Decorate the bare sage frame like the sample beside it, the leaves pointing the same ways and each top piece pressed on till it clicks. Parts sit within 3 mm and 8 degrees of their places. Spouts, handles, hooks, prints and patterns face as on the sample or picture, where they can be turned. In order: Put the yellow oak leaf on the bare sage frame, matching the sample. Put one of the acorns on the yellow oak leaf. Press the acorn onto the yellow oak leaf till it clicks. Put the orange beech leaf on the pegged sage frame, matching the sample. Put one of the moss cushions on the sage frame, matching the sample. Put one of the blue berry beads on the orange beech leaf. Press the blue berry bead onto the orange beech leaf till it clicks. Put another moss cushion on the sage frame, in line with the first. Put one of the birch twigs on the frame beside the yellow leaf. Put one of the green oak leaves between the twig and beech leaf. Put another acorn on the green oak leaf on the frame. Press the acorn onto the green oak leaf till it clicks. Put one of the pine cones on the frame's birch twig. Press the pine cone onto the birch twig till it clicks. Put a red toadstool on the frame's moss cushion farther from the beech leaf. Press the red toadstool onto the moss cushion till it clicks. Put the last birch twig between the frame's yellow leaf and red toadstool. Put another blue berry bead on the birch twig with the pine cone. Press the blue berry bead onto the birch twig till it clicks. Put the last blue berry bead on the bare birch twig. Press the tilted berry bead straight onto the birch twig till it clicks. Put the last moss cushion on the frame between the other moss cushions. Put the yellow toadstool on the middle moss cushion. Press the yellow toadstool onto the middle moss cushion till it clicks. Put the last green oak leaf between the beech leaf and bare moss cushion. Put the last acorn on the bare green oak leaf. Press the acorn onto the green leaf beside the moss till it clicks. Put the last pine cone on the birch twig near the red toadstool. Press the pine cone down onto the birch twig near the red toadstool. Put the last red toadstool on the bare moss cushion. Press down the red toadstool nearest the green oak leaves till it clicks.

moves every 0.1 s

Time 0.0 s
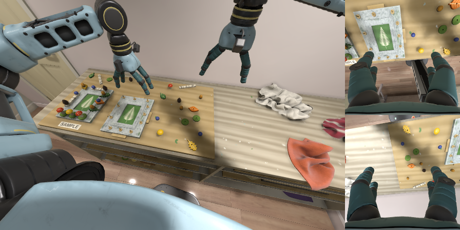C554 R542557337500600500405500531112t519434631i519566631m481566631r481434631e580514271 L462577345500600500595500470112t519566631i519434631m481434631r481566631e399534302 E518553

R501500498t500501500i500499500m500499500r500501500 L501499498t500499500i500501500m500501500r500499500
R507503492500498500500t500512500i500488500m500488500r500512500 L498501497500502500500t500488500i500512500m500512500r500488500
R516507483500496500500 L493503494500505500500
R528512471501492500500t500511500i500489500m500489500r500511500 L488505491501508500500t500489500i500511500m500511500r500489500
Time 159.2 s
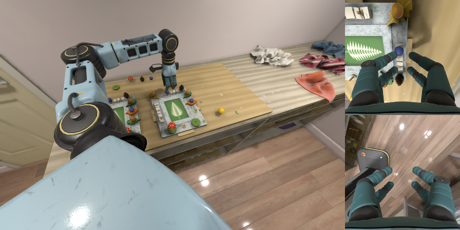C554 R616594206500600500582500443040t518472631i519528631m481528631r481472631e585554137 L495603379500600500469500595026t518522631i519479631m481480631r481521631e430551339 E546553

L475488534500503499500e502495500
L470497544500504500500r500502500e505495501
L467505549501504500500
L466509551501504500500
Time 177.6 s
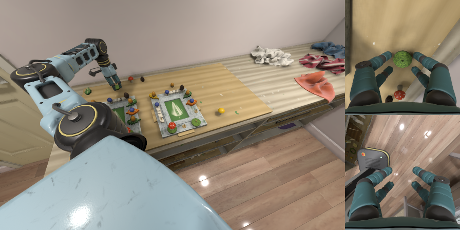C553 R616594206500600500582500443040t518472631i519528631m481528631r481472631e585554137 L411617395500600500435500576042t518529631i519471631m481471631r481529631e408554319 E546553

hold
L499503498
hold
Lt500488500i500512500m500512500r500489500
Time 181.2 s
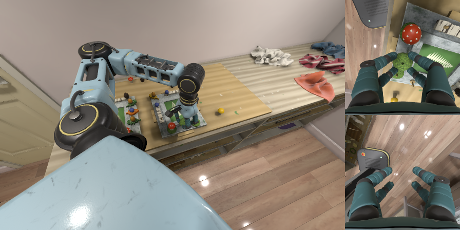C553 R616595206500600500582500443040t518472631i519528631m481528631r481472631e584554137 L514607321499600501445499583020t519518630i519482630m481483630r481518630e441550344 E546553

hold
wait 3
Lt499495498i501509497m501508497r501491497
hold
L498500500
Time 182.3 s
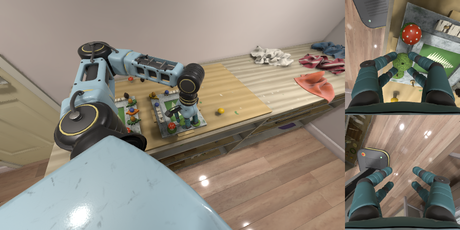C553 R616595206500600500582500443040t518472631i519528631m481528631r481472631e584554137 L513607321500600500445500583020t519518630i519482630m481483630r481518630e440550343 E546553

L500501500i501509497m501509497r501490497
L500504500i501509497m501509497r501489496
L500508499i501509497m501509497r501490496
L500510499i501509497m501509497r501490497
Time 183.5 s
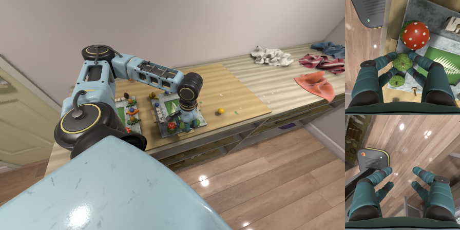C553 R616595206500600500582500443040t518472631i519528631m481528631r481472631e584554137 L514614321500600500445500583020t519518630i519482630m481482630r481518630e441553344 E546553

Li502509497m502509497r502490497
Li502509497m502509497r502490497
Lt499498499i501505499m501504499r501495499
Lt500499500i500499500m500499500r500500499
Lt500502500i500498500m500498500r500502500
Lt500504500i500496500m500496500r500504500
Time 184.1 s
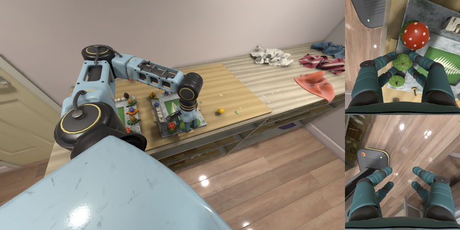C553 R616595206500600500582500443040t518472631i519528631m481528631r481472631e584554137 L514614321500600500445500583023t519519630i519480630m481481630r481520630e441553344 E546553

Lt500504500i500497500
hold
Li500498500m500498500
Lt500502500i500497500m500497500r500502500
L500495500t500502501i500497501m500497501r500503501
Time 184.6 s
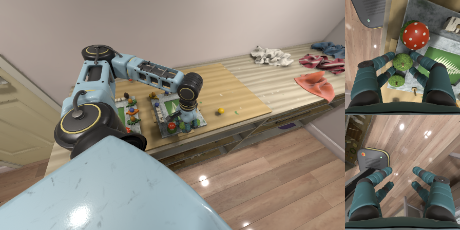C553 R616595206500600500582500443040t518472631i519528631m481528631r481472631e584554137 L514614321500600500445500583030t519523630i519477630m481477630r481523630e441553344 E546553

L502486501t500502501m500497501
L510477505t500505501i500495501m500494501r500506501
L522472511
L536476517i500496500e532488508
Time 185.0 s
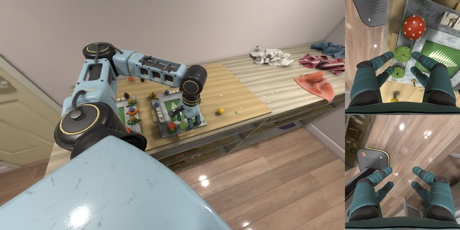C553 R616595206500600500582500443040t518472631i519528631m481528631r481472631e585554137 L517608323500600500445500583039t519528631i519473631m481472631r481528631e444551345 E546553

L547486522
L554495525
L556500526
L556501526
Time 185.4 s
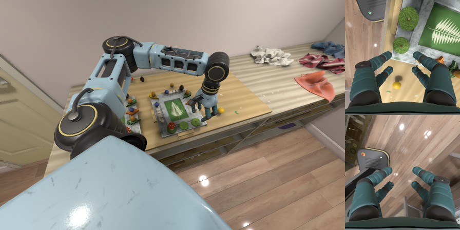C553 R616595206500600500582500443040t518472631i519528631m481528631r481472631e584554137 L535604332499600500445500583042t519529631i519471631m481471631r481529631e461548347 E546553

L555501526
L555501526e549499493
L555502526e551499489
L549505523
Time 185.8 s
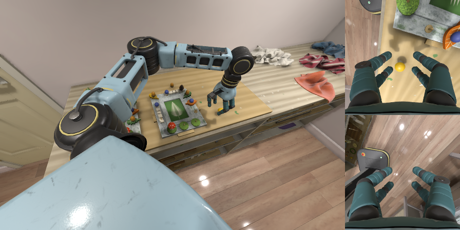C553 R616595206500600500582500443040t518472631i519528631m481528631r481472631e584554137 L555604341499600499445500583042t519529631i519471631m481471631r481529631e480548345 E546553

L538509518
L524510512
hold
L502503503
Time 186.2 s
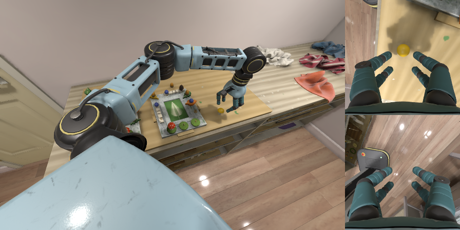C553 R616595206500600500582500443040t518472631i519528631m481528631r481472631e584554137 L566607346499600500445500583042t519529631i519471631m481471631r481529631e490549341 E546553

hold
hold
hold
L498517500
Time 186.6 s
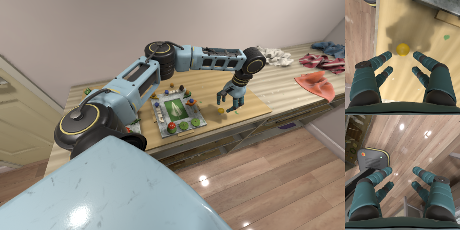C553 R616595206500600500582500443040t518472631i519528631m481528631r481472631e584554137 L566607347500600500445499583042t519529631i519471631m481471631r481529631e490550341 E546553

L498531500
L497534500
L498523501
L498511500
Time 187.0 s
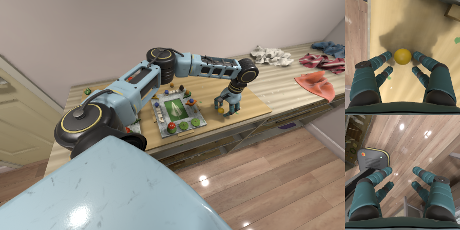C553 R616595206500600500582500443040t518472631i519528631m481528631r481472631e584554137 L566616347499600500445499583042t519529631i519471631m481471631r481529631e490554341 E546553

L499504500
hold
Lt500494500i500506500m500506500r500494500
Lt500488500i500512500m500512500r500488500
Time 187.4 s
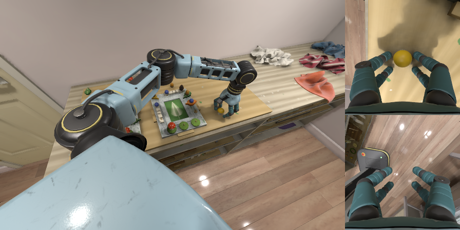C553 R616595206500600500582500443040t518472631i519528631m481528631r481472631e584554137 L566618347500600500445499583041t519528631i519471631m481471631r481529631e490555341 E546553

Lt500488500i500512500m500512500r500488500
Lt500490500i500512500m500512500r500488500
Lt500497499i500505499m500505499r500495499
Lt500497500i500504500m500504500r500496500
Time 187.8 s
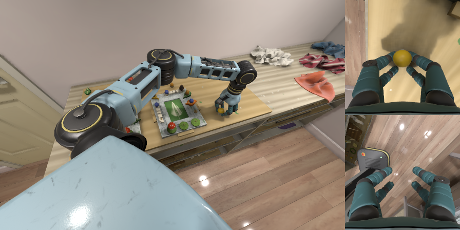C553 R616595206500600500582500443040t518472631i519528631m481528631r481472631e584554137 L566618347500600500445499583016t519516631i519484631m481484631r481516631e490555341 E546553

Lt500497499i500504499m500503499r500496499
Lt500494498i500508497m500508497r500492497
Lt500491497i500513495m500512496r500488495
Lm500510496
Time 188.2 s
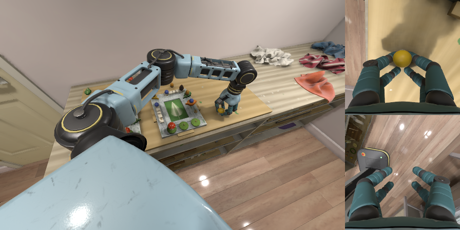C553 R616595206500600500582500443040t518472631i519528631m481528631r481472631e584554137 L566618347500600500445499583013t519514630i519485631m481491629r481509629e490555341 E546553

L498498500i500513495r500493497
L497493499
L495485498i500512496m500503499r500497499
L486477494e487488506
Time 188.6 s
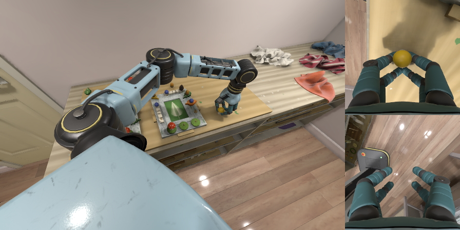C553 R616595206500600500582500443040t518472631i519528631m481528631r481472631e584554137 L565616346500600500445499583012t519514631i519485631m481493628r481506628e489554342 E546553

Re502498501 L476472489t500493498i500511496m500502499e476485509
L462475483r500498499e463487512
Re501502500 L451481478t500494498i500510496m500501499e454492512
L445486475m500501500r500499500e449494510
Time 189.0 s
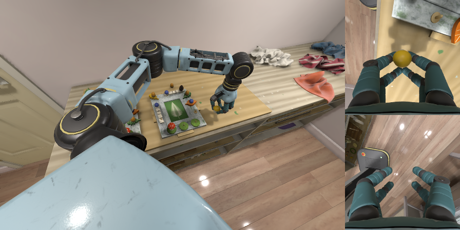C553 R616596206500600500582500443040t518472631i519528631m481528631r481472631e584554137 L555608341501600501445499583012t519514631i519485631m481493628r481507628e478550345 E546553

L442490474t500495498i500509497m500500501e451495506
L443490474r500500501
L443491474i500508497
L445494475t500496499m500500499r500501500
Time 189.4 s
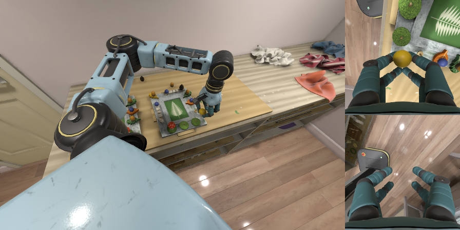C553 R616594206500600500582500443040t518472631i519528631m481528631r481472631e584554137 L535603332501600501445499583013t519514631i519485631m481492629r481507629e459547347 E546553

L448499476i500507498m500499500
L457505481i500506498r500501500
L469509486m500498500r500501500
L482508492i500507498m500499500
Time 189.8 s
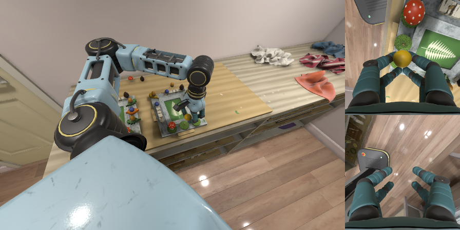C553 R616594206500600500582500443040t518472631i519528631m481528631r481472631e585554138 L520604325501600501445500583013t519514631i519485631m481491629r481508629e446549345 E546553

hold
Lm500501500r500499500
Lt500495498i500508497
hold
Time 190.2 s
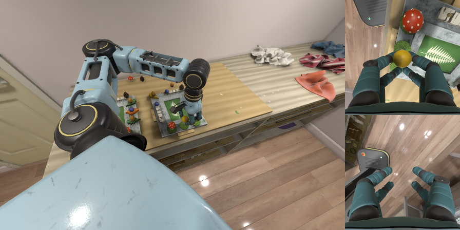C553 R616594206500600500582500443040t518472631i519528631m481528631r481472631e585554138 L518605324500600500445500583013t519514631i519485631m481491629r481508629e444549345 E546553

hold
L499503500
L499506500
L499508500
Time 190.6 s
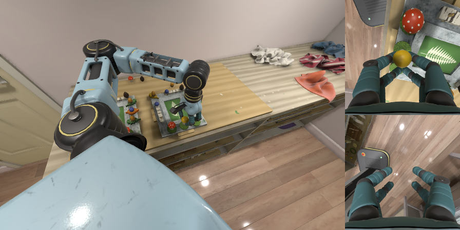C553 R616594206500600500582500443040t518472631i519528631m481528631r481472631e585554138 L518606324500600500445500583013t519514631i519485631m481492629r481507629e444549345 E546553

L499508500
L499508500
L499508499
hold
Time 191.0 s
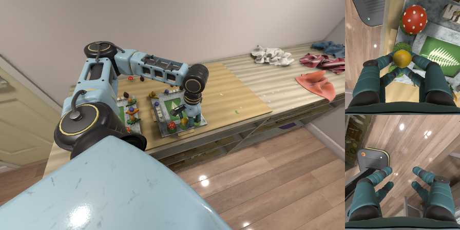C553 R616594206500600500582500443040t518472631i519528631m481528631r481472631e585554138 L518609324500600500445500583013t519514631i519485631m481492629r481507629e444550345 E546553

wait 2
Lt500496499i500506498
Lt500499500i500502500
Lt500501500i500499500m500499500r500501500
Lt500503500i500497500m500496500r500504500
Lt500505499i500495499m500494500r500506500
